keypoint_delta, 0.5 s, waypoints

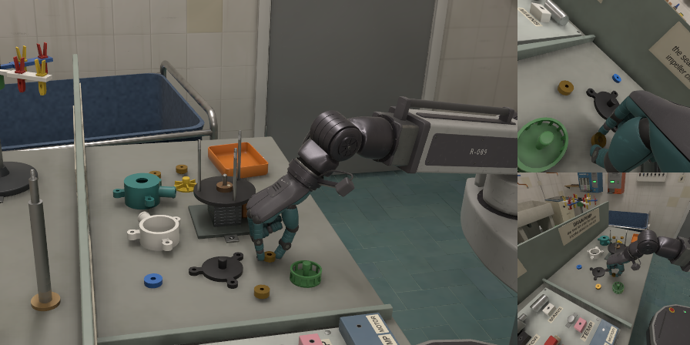R 43 647 1067, 0 100 0, -95 0 -30, 1, tips 15 32 122, 16 64 122, 7 32 70, -8 28 65, -17 31 56. Base. Camera 667, 2 42 91, 100 -4 0

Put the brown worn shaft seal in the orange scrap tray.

R500506500504499500496499498t500498500i500501500m500500500r500500500l501500501 B500500500
